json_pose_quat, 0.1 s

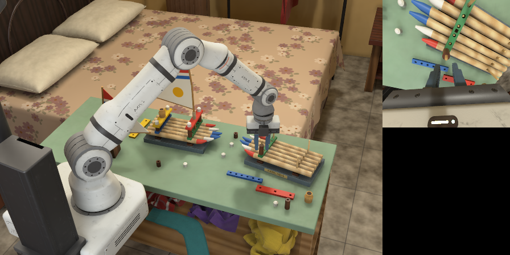R 562 -331 116, 0 0 -100, 45 -90 0, 26. Camera -648 -779 1154, 69 42 -59, 48 -87 -6
{"arm": {"position": [0.562, -0.331, 0.116], "rotation": [0.002, -0.973, -0.229, 0.000], "gripper": 0.026}}

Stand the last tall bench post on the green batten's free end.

{"arm": {"position": [0.509, -0.355, 0.110], "rotation": [0.002, -0.971, -0.237, 0.001], "gripper": 0.034}}
